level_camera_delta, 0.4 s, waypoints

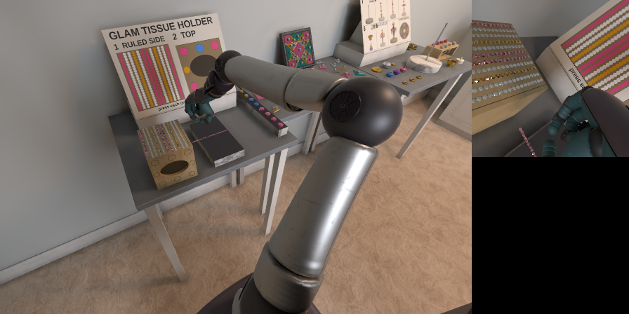R -116 456 614, 0 100 2, -85 -1 52, 0, tips 18 36 106, 18 58 108, 6 43 74, -9 40 66, -22 39 60. Base. Camera 579, 0 71 71, 100 0 0

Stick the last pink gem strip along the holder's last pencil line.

R520569533502557505500t500500500i500500500m500500500r500500499l500500499 B500500500
